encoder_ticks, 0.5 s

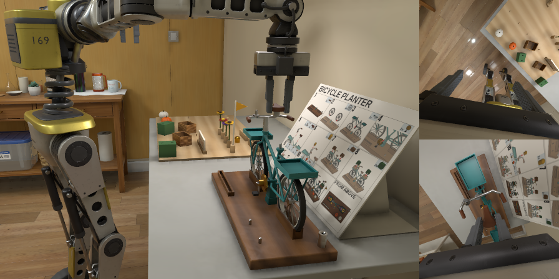R joints 55 101 -61 68 98 -87 -83, 255 -688 251, 0 0 -100, 77 -64 0, 28. L joints 122 53 -96 117 116 -98 65, 354 197 381, 0 0 -100, 0 -100 0, 110. Torso joints 484. Base. Camera -334 -1144 404, 62 73 -30, 76 -65 1
2675,3201,1352,2816,3165,1055,1106,28,3436,2647,951,3377,3367,931,2788,110,484,0,0,2048

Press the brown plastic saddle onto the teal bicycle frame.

2658,3178,1268,2670,3218,1122,850,17,3436,2647,950,3377,3367,931,2788,110,484,0,0,2048
